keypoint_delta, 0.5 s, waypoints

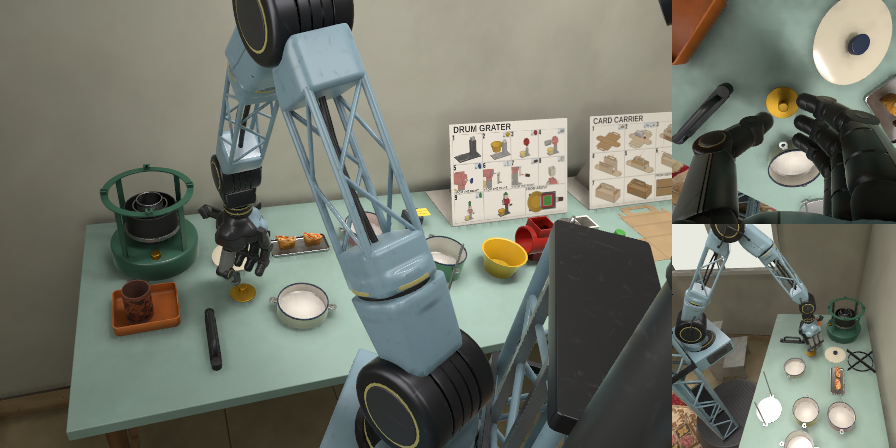R -138 831 903, 3 100 5, 47 -6 88, 26, tips 0 -26 176, 30 24 178, 0 23 178, -30 23 178. Base. Camera 1695, 6 60 80, 100 -10 0

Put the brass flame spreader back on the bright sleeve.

R500533502502500503498501495t500502500i500499500m500499500r500499500 B500500500
